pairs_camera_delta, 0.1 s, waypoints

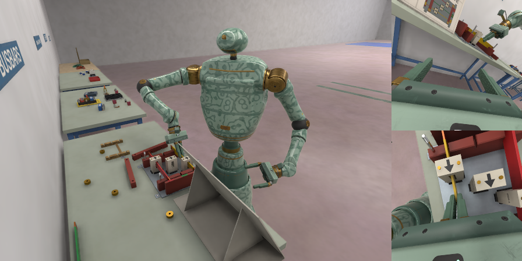R -79 129 1153, 25 97 3, -86 24 -45, 5. L 289 240 1122, -98 16 -12, -20 -69 70, 110. Base. Camera 1532, -2 -90 -43

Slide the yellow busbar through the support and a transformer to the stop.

R: position x=+6 y=+6 z=-8 rotation rx=-0.7 ry=+0.4 rz=-0.2 grip=-5 | L: position x=+0 y=-1 z=+0 | base forward=-1 left=+0 turn_left=-0.1
